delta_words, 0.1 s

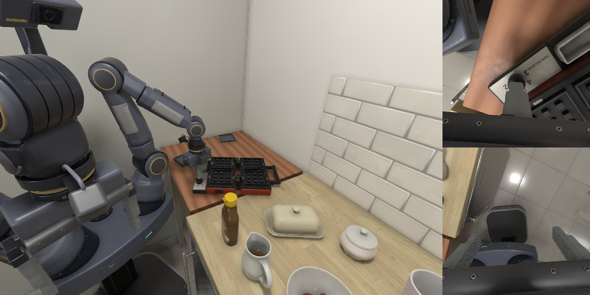R -181 269 184, 0 100 0, -57 0 -82, 110. L -95 506 686, 0 100 0, 71 0 70, 0. Base. Camera 568, 0 48 88, 100 0 0

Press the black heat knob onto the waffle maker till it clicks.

R right 0 tipaway 0 L up 40 away 1 tipaway 0 open 1 B500500500
